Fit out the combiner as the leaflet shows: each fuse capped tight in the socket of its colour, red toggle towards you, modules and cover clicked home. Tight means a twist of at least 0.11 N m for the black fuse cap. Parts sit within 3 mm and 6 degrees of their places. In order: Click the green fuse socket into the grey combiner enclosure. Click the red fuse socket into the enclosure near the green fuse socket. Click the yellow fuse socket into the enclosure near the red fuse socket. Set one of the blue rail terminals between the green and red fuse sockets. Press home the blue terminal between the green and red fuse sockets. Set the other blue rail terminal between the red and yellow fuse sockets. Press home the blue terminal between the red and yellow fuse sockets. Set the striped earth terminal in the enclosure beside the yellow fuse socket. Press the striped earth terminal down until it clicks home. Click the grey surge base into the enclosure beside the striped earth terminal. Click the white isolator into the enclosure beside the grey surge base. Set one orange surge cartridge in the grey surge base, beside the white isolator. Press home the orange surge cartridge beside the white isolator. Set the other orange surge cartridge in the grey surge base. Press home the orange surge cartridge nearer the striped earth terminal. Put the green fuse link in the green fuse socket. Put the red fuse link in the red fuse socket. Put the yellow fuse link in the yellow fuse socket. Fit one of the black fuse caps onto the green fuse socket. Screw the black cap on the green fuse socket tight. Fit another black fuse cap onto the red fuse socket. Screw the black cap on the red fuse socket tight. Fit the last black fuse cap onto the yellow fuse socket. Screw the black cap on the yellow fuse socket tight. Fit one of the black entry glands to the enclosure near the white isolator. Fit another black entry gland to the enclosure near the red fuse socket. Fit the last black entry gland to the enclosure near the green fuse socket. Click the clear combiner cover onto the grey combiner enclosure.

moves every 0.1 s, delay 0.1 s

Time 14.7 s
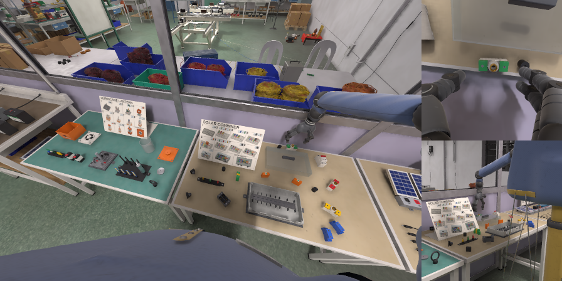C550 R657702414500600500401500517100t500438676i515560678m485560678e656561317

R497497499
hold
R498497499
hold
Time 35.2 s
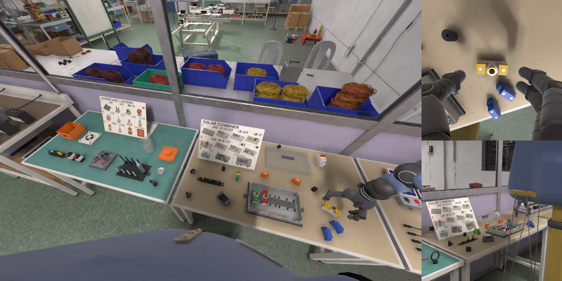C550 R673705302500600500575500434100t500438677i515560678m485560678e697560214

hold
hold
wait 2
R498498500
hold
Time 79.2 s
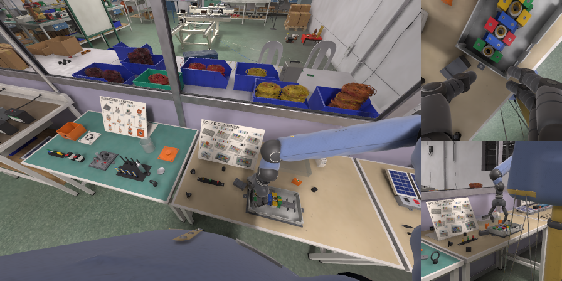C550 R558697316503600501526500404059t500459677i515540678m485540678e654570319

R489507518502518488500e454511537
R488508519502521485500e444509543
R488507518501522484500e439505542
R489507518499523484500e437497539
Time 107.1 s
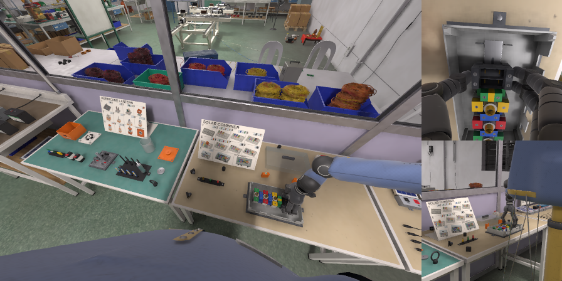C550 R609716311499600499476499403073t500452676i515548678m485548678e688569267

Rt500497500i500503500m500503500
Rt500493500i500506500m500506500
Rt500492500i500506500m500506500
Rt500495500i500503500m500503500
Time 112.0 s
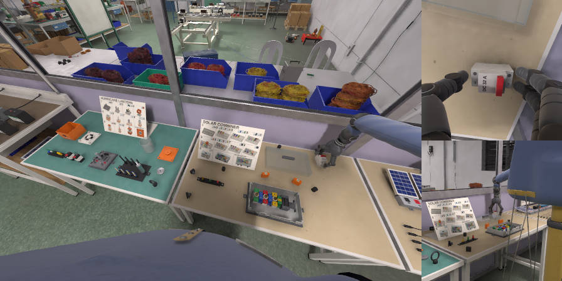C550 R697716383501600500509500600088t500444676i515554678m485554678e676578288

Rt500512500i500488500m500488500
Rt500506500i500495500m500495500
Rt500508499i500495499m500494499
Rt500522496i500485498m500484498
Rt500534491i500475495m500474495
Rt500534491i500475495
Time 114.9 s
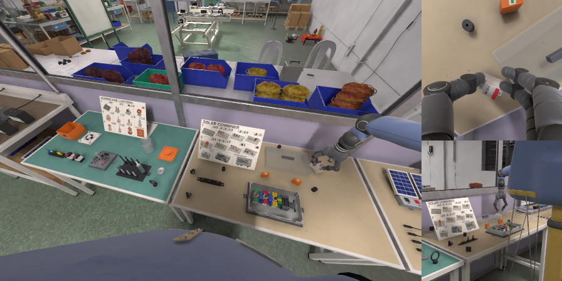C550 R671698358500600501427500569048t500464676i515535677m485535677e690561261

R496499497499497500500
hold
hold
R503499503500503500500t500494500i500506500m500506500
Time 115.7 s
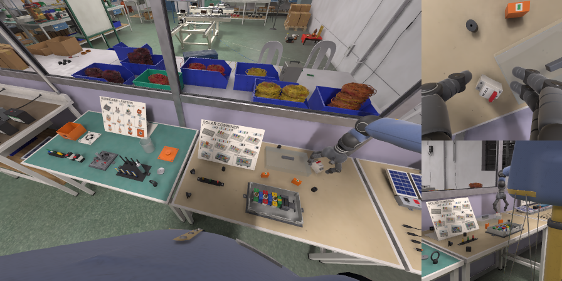C550 R675700362499600501436498576082t500447677i515551678m485551678e689564265

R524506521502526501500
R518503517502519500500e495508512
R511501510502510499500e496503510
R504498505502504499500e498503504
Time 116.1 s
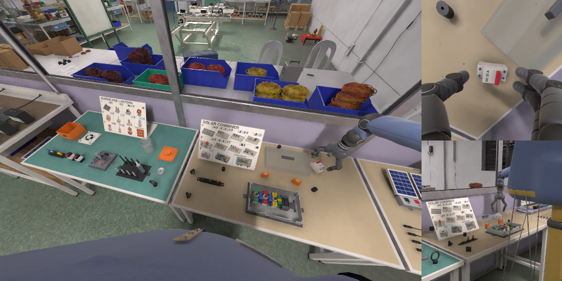C550 R684702370498600504464496593085t500445677i515553678m485553678e687566269

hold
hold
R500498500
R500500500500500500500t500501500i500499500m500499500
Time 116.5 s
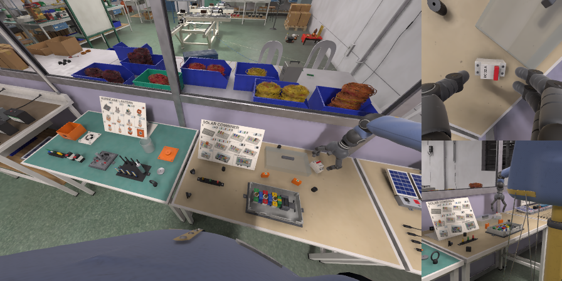C550 R685703371498600505466495594085t500445677i515553678m485553678e687567269

R499505499t500504500i500497500m500497500
R499511498500501500500t500501500i500499500m500499500
R499518499t500504500i500496500m500496500
R498523499t500499500i500500501m500500501
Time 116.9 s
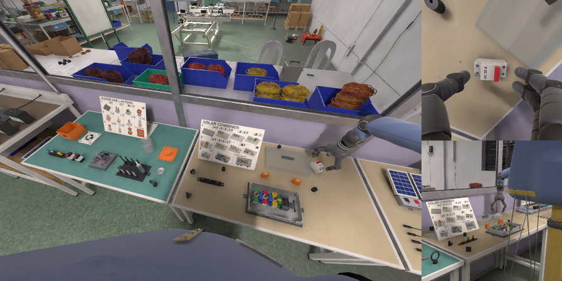C550 R685707371498600505467495594082t500448677i515552678m485552678e686570270

R499521499
R499515499m500501500
R499506499
hold
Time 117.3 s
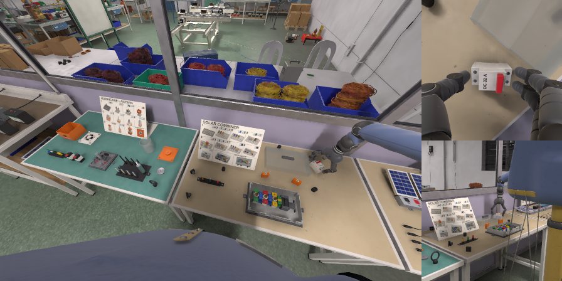C550 R685716371498600505467495594082t500447677i515552678m485551678e685574272

R499498499
Rt500504500i500496500m500496500
Rt500512500i500488500m500488500
Rt500502500i500499500m500499500
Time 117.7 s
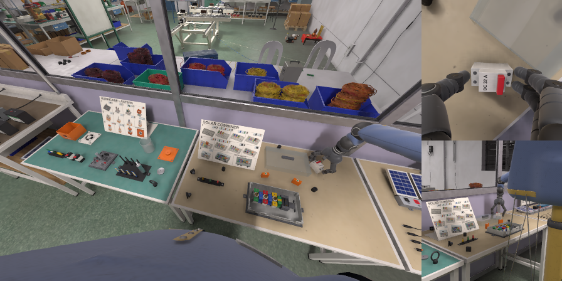C550 R685716371498600505467495594079t500449677i515550679m485550678e685574272

Rt500508499i500494499m500494499
Rt500521496i500485498m500485498
Rt500534491i500475495m500474495
Rt500534491i500474495m500473495
Rt500536490i500471494m500470494
hold
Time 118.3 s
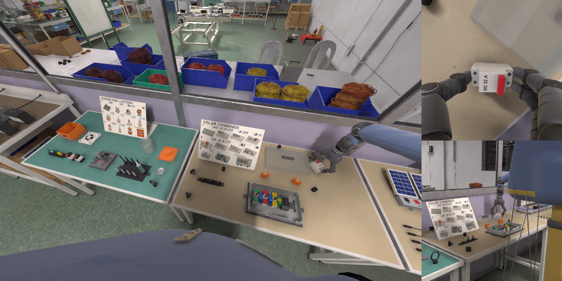C550 R685716371498600505467495594070t500454676i515546678m485546678e685574272

hold
R499491499
R498482499e501492501
R495467496e504484496
R491456491500498500500
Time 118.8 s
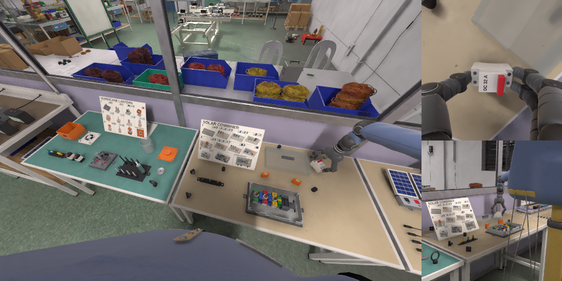C550 R684709370498600505467495594070t500454676i515546678m485546678e686570269

R480459481500489500500
R468469471500478500500
R465481469500470500500
R466493469499465501500e505493487
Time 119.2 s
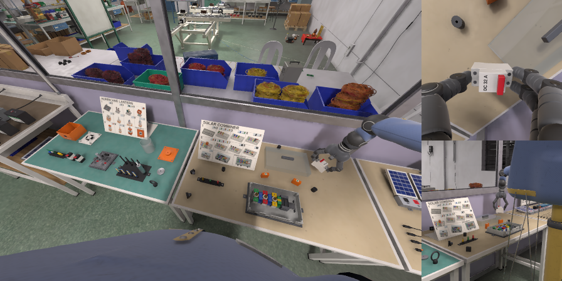C550 R673696360498600505441494580069t500454676i515546678m485546678e691563258

R468499472499463501500e503494492
R470499474499463501500
R473498475500463501500
R473499475500463500500
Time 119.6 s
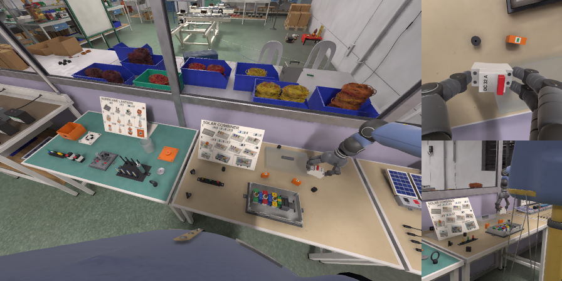C550 R661696348495600503407494536069t500454676i515546678m485546678e693561253

R474498476500463500500e501497497
R474498477499463501500e500496500
R474498477499464501500e500498500
R474498477500464501500e500498500
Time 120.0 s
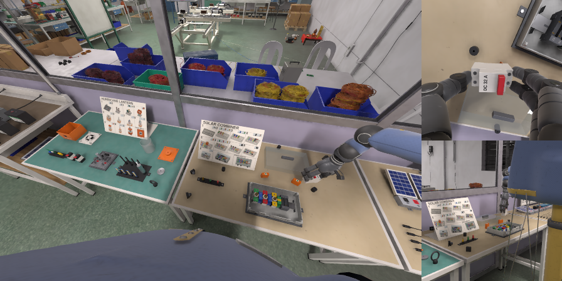C550 R649697338494600499402494480069t500454676i515546678m485546678e693559251

R474498476500464500500
R473497476500464500500
R472498474499463501500
R470499473499463501500e499498504
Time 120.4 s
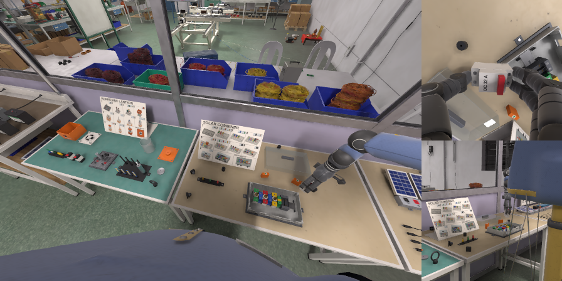C550 R638696327495600496428494431069t500454676i515546678m485546678e694558251

R467500471499464500500
R464501468499466500500
R466506469500474500500
R470512472500484501500
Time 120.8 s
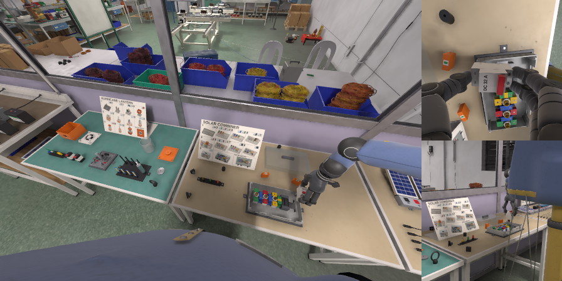C550 R624697314499600494470494405069t500454676i515546678m485546678e693559253

R481514482499492501500
R492513493e497506507
R497507498
hold
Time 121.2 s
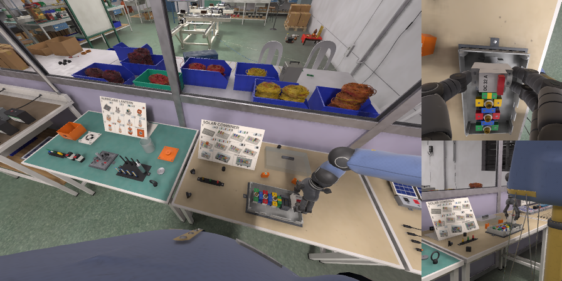C550 R619704309498600493477493403069t500454676i515546678m485546678e692562256

hold
hold
R498503498501500498500
R497508498
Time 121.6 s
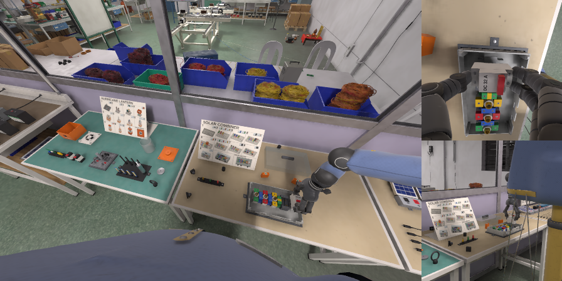C550 R619704309499600494477494403069t500454676i515546678m485546678e692562257

R498513499501500498500
R499516499
R499515500
R499512499
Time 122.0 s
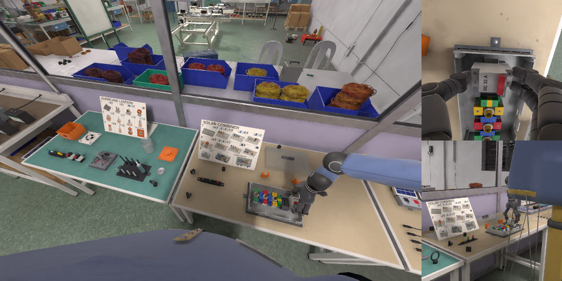C550 R619711309501600494477495403069t500454676i515546678m485546678e691566259

R499509499
R499507499
R499506499
R499508499
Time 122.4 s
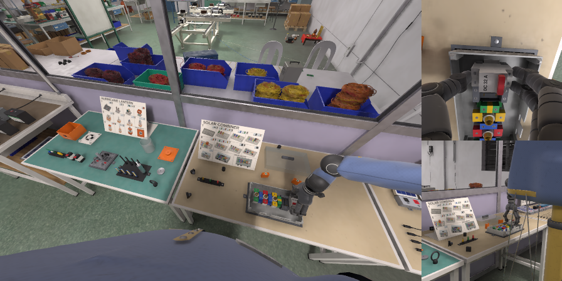C550 R619714309501600495477495403069t500454676i515546678m485546678e691568260

hold
R500507499
hold
hold
R500508499e499503502
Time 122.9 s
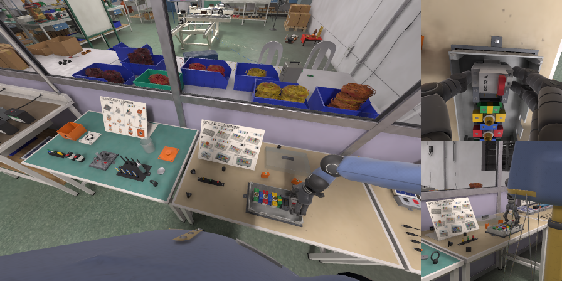C550 R619715310501600494477495403069t500455676i515546678m485546678e691568261

R500509499e498504503
R499510498e499504502
R499510498
hold
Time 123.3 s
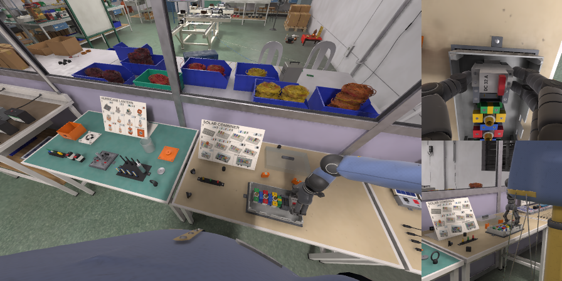C550 R619715310500600494477495403069t500455676i515546678m485546677e691567262

hold
R499505499t500518497i500485498m500485498
R499499499t500499500i500499500m500499500
R499499499t500498500i500501500m500501500
Rt500497500i500502500m500502500
